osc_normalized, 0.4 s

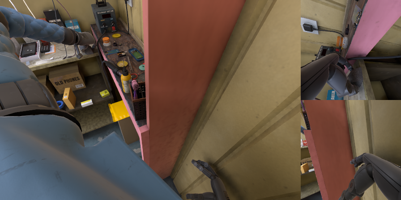R 301 18 792, -13 79 -60, 88 37 31, 96, tips 17 -13 122, 29 106 123, 6 107 125, -18 107 121. L 418 841 967, 11 63 -77, -99 3 -11, 26, tips 15 -14 124, 26 -69 125, 6 -44 69, -13 -41 61. Camera 105 55 1386, 48 45 -76, 68 -73 0

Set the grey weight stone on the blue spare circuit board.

[0.000, 0.000, 0.000, 0.000, 0.000, 0.000, -1.00, 0.000, 0.000, 0.000, 0.000, 0.000, 0.000, 0.000, 0.000, 0.000, 0.000, 0.000, 0.000, 0.001, 0.003, 0.010, 0.000, 0.000, 0.000, 0.78, 0.000, 0.000, 0.000, 0.000, 0.000, 0.000, 0.000, 0.000, -0.024, -0.001, -0.006, -0.017]
